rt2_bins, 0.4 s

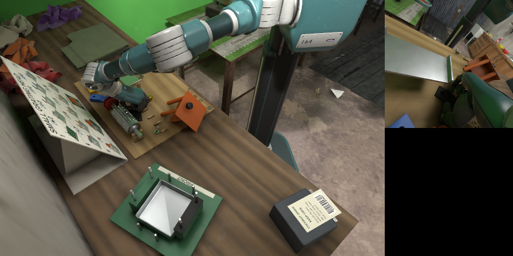R 98 -609 805, 0 -1 -100, -16 99 -1, 13, tips 17 27 106, 18 65 108, 6 44 70, -10 40 62, -21 39 56. Base. Camera 838 -437 1556, -64 4 -77, 8 100 -2

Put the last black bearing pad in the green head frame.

0 128 128 137 128 128 129 255 128 129 127 128 127 127 128 128 125 128 128 125 128 129 126 128 128 128
